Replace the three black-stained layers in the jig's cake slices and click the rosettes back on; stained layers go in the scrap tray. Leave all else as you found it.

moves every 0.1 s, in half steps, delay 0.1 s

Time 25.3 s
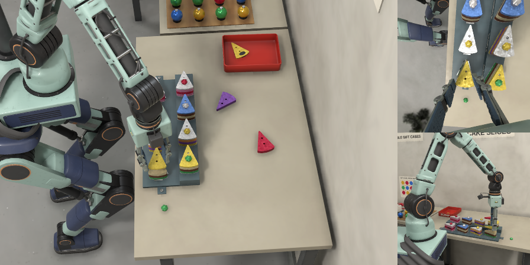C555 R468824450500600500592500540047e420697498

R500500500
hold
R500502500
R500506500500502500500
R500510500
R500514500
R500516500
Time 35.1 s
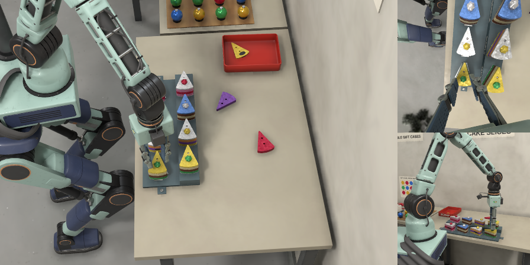C555 R469823452500600500592500540033e420697498

R494482582
R495494586
R495500572
R499500549
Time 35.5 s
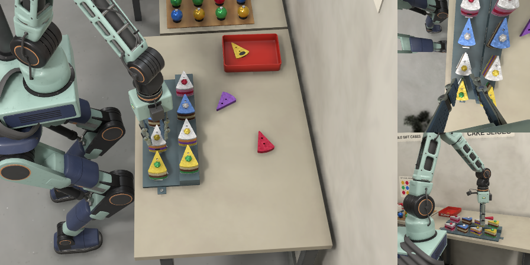C555 R468819469500600500591500540033e413693506

R499500526
hold
hold
hold
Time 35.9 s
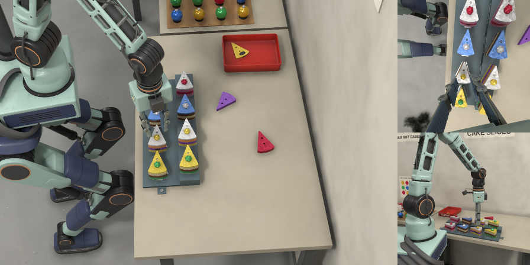C555 R467819474500600500592500540033e410692508

hold
R499516498
R499530498500502500500
R499536498
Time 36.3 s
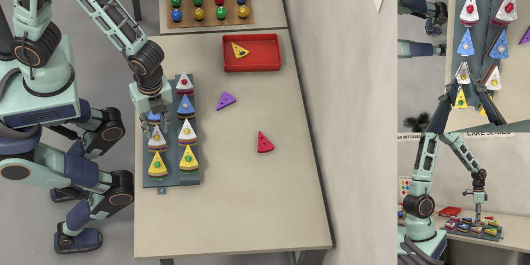C555 R467822474500600500592500540033e411693507

R500528500
R498518501
R500508500
hold
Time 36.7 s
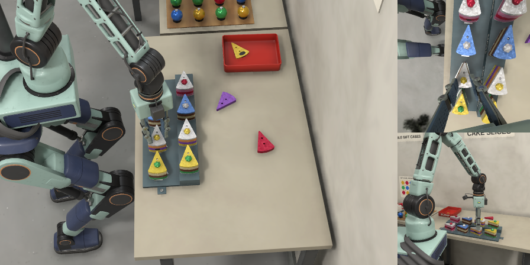C555 R467827474500600500592500540033e415694506

hold
R500500500500500500467
hold
hold
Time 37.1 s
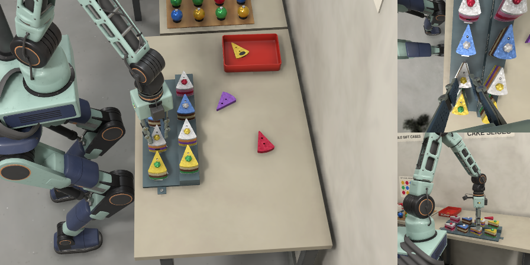C555 R467827474500600500592500540028e416694506

hold
R500500500
hold
hold
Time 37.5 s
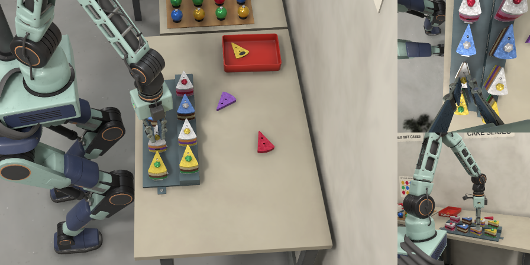C555 R467827473500600500592500540015e416694506

hold
R500490500
R500480500
R500474500
